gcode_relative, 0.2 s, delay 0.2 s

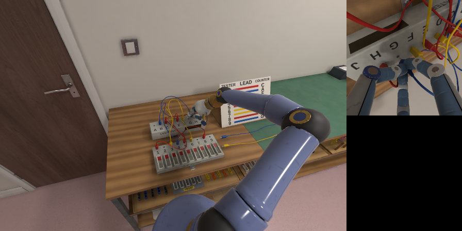R 606 -131 901, 45 40 -80, 57 56 60, 1, tips 0 -3 141, 12 1 146, -11 3 145. Base. Head -15 44. Camera 19 130 1509, 70 -19 -69, -26 -97 0

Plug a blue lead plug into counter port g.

G91 G1 X0.4 Y0.4 Z-3.4 A0.0 B0.0 C0.0 S17.8
